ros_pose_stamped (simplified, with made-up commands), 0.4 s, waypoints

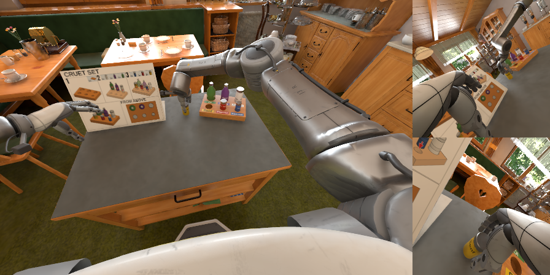R 784 5 863, 3 -1 -100, 99 -16 3, 62, tips 12 12 134, 25 90 136, 6 90 136, -11 91 132. L 555 360 1004, 35 -24 -90, -75 51 -43, 104, tips 9 10 133, 25 -113 134, 6 -113 135, -11 -113 131. Base. Camera 130 -10 1383, 61 -11 -79, -17 -99 0
right_pose: {position: {x: 0.7842, y: 0.0052, z: 0.8631}, orientation: {x: 0.761, y: 0.649, z: 0.007, w: 0.011}}
right_gripper: {position: 0.0621}
right_thumb: {thumb_x: 0.0122, thumb_y: 0.0117, thumb_z: 0.1339}
right_index: {index_x: 0.0245, index_y: 0.0901, index_z: 0.1356}
right_middle: {middle_x: 0.0063, middle_y: 0.0899, middle_z: 0.1356}
right_ring: {ring_x: -0.0112, ring_y: 0.0905, ring_z: 0.1317}
left_pose: {position: {x: 0.5547, y: 0.3604, z: 1.0039}, orientation: {x: -0.457, y: 0.862, z: -0.193, w: 0.102}}
left_gripper: {position: 0.1037}
left_thumb: {thumb_x: 0.0088, thumb_y: 0.0099, thumb_z: 0.1331}
left_index: {index_x: 0.0252, index_y: -0.1128, index_z: 0.1344}
left_middle: {middle_x: 0.0064, middle_y: -0.1127, middle_z: 0.1355}
left_ring: {ring_x: -0.0115, ring_y: -0.1134, ring_z: 0.1312}
base: {forward: 0.0000, left: 0.0000, turn_left: 0.000}

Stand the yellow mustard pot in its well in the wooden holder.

right_pose: {position: {x: 0.7840, y: 0.0050, z: 0.8614}, orientation: {x: 0.761, y: 0.649, z: 0.008, w: 0.012}}
right_gripper: {position: 0.0564}
right_thumb: {thumb_x: 0.0132, thumb_y: 0.0167, thumb_z: 0.1339}
right_index: {index_x: 0.0245, index_y: 0.0871, index_z: 0.1356}
right_middle: {middle_x: 0.0063, middle_y: 0.0859, middle_z: 0.1356}
right_ring: {ring_x: -0.0112, ring_y: 0.0875, ring_z: 0.1318}
left_pose: {position: {x: 0.5547, y: 0.3606, z: 1.0038}, orientation: {x: -0.457, y: 0.862, z: -0.193, w: 0.102}}
left_thumb: {thumb_x: 0.0086, thumb_y: 0.0105, thumb_z: 0.1329}
left_index: {index_x: 0.0253, index_y: -0.1136, index_z: 0.1345}
left_ring: {ring_x: -0.0115, ring_y: -0.1139, ring_z: 0.1307}
